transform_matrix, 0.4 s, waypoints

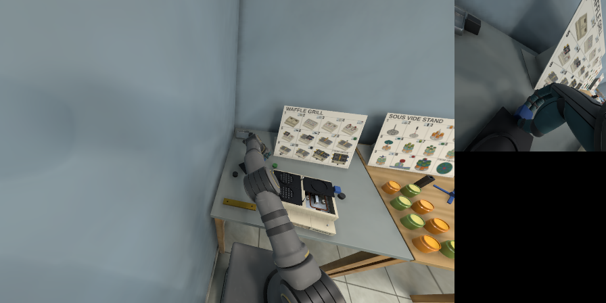R 652 98 25, 0 0 -100, 65 -76 0, 20, tips 13 23 104, 20 55 105, 5 55 105. Base. Camera 20 177 694, 69 15 -71, 21 -98 0
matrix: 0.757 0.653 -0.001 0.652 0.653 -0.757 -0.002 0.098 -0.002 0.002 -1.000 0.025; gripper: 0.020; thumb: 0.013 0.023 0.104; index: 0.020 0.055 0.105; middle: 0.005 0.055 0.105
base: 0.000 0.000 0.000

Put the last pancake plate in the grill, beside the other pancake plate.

matrix: 0.797 0.604 -0.008 0.651 0.604 -0.797 0.006 0.097 -0.002 -0.009 -1.000 0.093; gripper: 0.005; thumb: 0.015 0.044 0.096; index: 0.019 0.046 0.102; middle: 0.004 0.045 0.101
